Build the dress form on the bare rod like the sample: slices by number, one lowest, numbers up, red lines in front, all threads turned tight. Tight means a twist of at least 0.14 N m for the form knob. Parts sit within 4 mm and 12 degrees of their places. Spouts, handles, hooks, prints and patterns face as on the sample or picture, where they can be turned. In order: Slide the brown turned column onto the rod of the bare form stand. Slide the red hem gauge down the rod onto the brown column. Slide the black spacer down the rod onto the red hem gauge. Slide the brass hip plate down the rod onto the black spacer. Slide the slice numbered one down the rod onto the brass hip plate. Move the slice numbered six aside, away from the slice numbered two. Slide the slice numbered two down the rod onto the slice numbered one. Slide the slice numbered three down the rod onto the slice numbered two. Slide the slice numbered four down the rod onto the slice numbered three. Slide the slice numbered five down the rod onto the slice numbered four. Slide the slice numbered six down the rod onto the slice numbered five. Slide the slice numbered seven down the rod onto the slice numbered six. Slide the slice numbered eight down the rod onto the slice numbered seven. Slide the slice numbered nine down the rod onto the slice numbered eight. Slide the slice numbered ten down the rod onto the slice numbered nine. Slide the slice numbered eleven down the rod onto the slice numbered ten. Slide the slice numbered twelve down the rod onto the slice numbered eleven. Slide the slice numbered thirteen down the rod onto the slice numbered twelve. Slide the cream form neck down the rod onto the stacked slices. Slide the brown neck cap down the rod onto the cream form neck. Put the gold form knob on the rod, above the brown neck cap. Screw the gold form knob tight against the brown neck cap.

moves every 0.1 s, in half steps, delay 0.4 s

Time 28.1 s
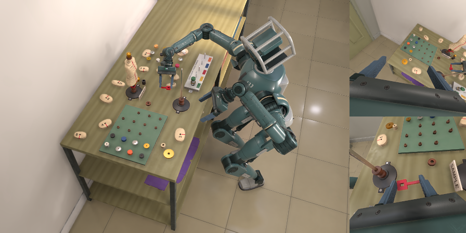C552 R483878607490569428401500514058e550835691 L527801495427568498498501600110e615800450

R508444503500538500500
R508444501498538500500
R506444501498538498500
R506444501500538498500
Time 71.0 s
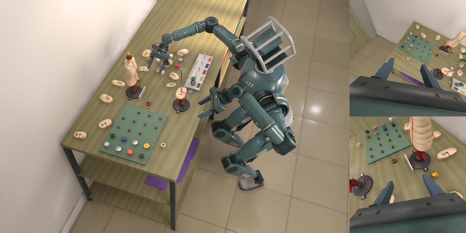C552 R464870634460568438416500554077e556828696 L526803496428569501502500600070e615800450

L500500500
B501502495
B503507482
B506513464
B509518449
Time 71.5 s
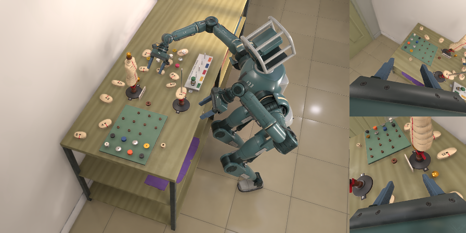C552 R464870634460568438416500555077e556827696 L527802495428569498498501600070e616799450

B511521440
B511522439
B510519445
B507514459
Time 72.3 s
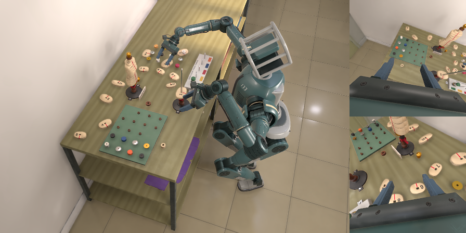C552 R477870658446568450432500573077e579827696 L505802508430569516522500598070e583799443

hold
hold
R491526507500496500500
R484550514500490500500
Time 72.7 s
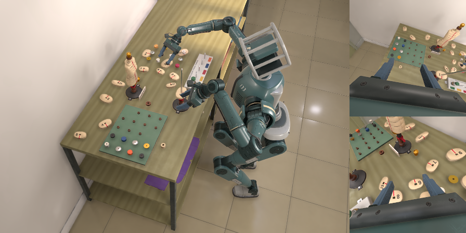C552 R479870660445568451433500575077e584827695 L503802509430569517524501597070e577799443

R482560516500488500500
R485552510500488500500
R490544503500490500500
R492534499500494500500
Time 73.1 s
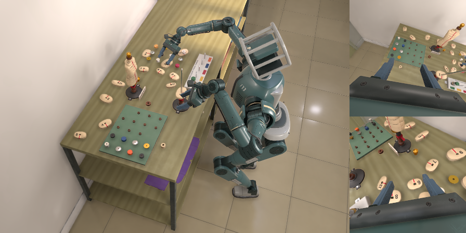C552 R477874661446568450432500573077e582828695 L503802509430569517524501597070e577799443

R496520499
hold
hold
hold
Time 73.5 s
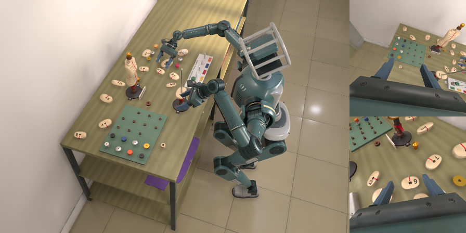C552 R474884662451568446426500567077e576832692 L503802509430569517524501597070e577799443

R495518493
R489534489
R489540489
R493534493
R497526496
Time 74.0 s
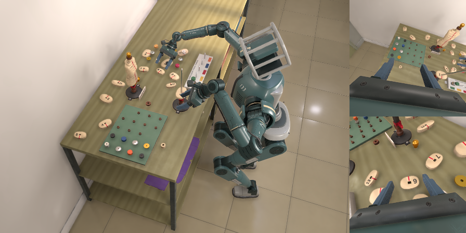C552 R474886662451568446426500567077e575834692 L503802509430569517524501597070e577799443

R498520498
hold
hold
hold
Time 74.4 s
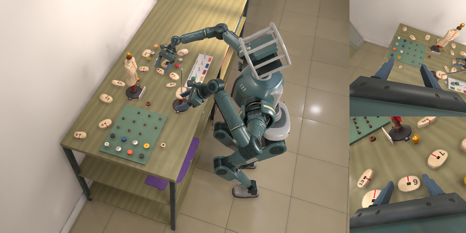C552 R472893660451568446426501567077e572837690 L503802509430569517524501597070e577799443

R500500500500500500460
R500500500500500500460
R500500500500500500460
R500500500500500500460
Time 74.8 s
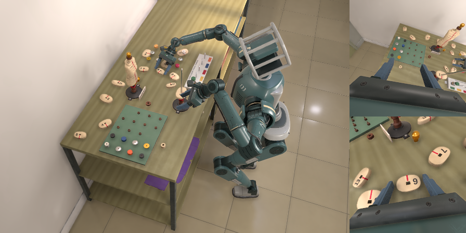C552 R472896660451568446426500567077e572838690 L503802509430569517524501597070e577799443

R500500500500500500490
R500500500500500500490
R500500500500500500490
hold
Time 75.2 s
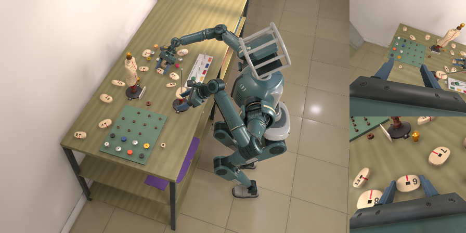C552 R472896660451568446426500567061e572838690 L503802509430569517524501597070e577799443

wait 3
R499474496
R494450487
R479450459e483472492
R465468429e466476482
R460492420
R465514427
R476530451
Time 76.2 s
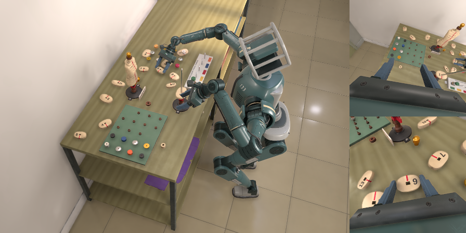C552 R472891659451568446426500567061e572836690 L503802509430569517524501597070e577799443

R487540472
R495538491
R498528498
R500514500
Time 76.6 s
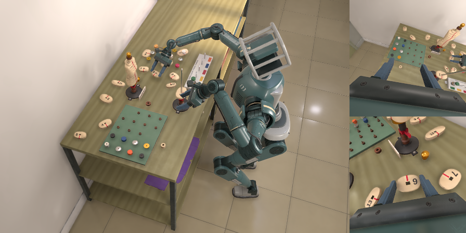C552 R464888643451568446426500567061e564833685 L503802509430569517524501597070e577799443

hold
hold
R502502502500500500516
hold
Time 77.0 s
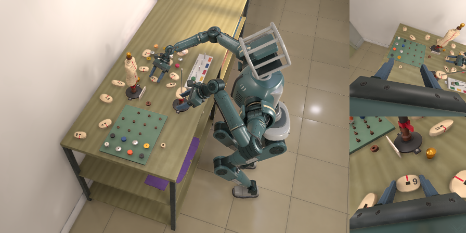C552 R463895640451568446426500567061e561837682 L503802509430569517524501597070e577799443

R500500500
hold
hold
hold
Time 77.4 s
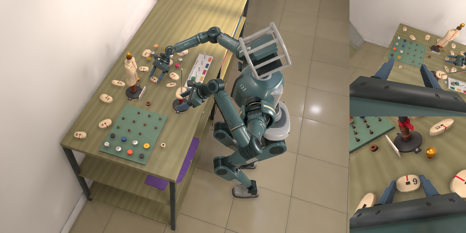C552 R463896640451568446426500567067e561837682 L503802509430569517524501597070e577799443

R500474500
R501446504
R511432526
R522440551
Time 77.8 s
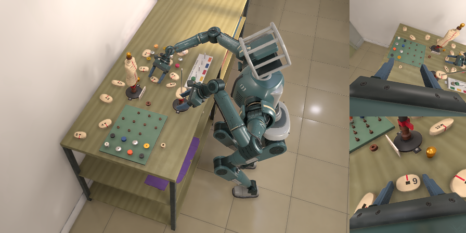C552 R463896640451568446426500567077e561837682 L503802509430569517524501597070e577799443

R533458575
R541474588e547488528
R546484595
R550486595
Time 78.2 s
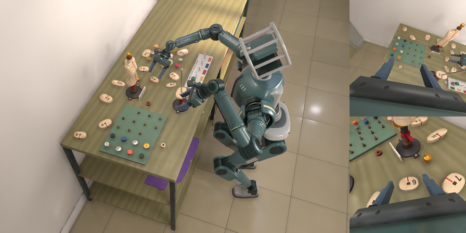C552 R464885644451568446426500567077e563833684 L503802509430569517524500597070e577799443

R551492589
R550500585
R541512572
R533520557
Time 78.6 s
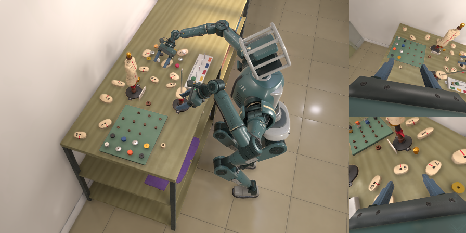C552 R473880662451568446426500567077e573831691 L503802509430569517524501597070e577799443

R520532533
R506534513
R500524500
hold
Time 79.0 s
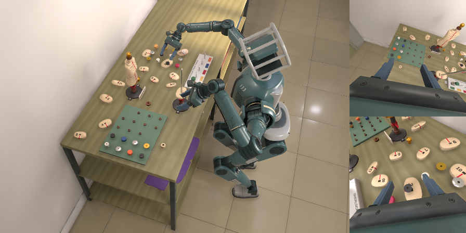C552 R482880679451568446426500567077e582832695 L503802509430569517524501597070e577799443

hold
hold
R495516495500500500497
R489534491
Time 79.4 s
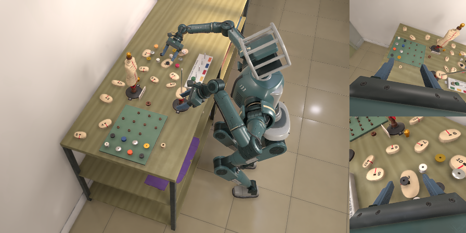C552 R484886682451568446426500567077e583834695 L503802509430569517524501597070e577799443

R487540488
R491534491
R497526496
R498520498
hold
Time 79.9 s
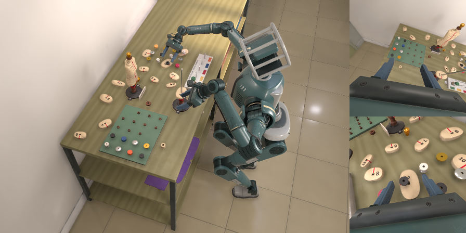C552 R483889681451568446426500567074e582836695 L503802509430569517524501597070e577799443

hold
hold
R500500500500498500460
R500500500500498500460
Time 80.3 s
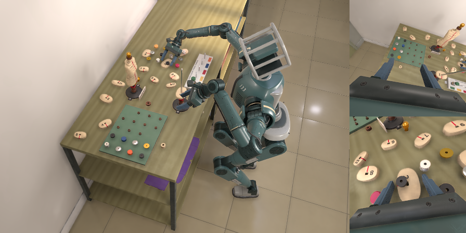C552 R482896680451568446426500567074e580838694 L503802509430569517524501597070e577799443

R500500500500500500460
R500500500500500500460
R502500500500500500490
R500500500500500500490
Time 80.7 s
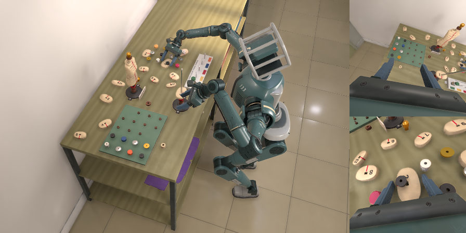C552 R482896680451568445426500567068e580838694 L503802509430569517524501597070e577799443

R500500502500500500490
hold
hold
hold
hold
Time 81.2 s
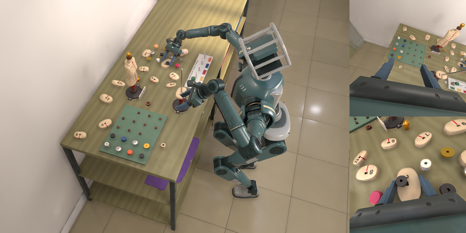C552 R482896680451568445426500567058e580838694 L503802509430569517524501597070e577799443

hold
R497500494
R492500487
R490500483
R490500483
R492500483e494494497
R490500485e495492495
